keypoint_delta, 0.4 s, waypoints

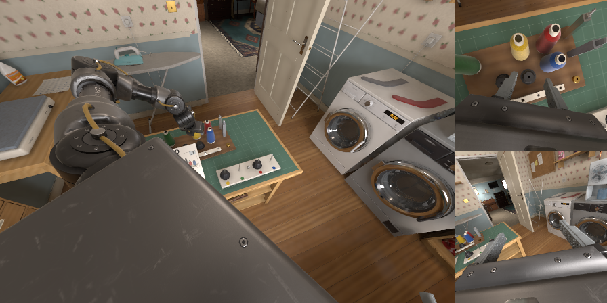R 482 443 -82, 26 7 96, 97 0 -26, 110. L -177 633 591, 5 91 42, 99 1 -13, 55. Base. Head 43 54. Camera 1578, 0 81 59, 100 0 0

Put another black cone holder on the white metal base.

R500500500 L500606499501499500501500500 B500500500 E499500
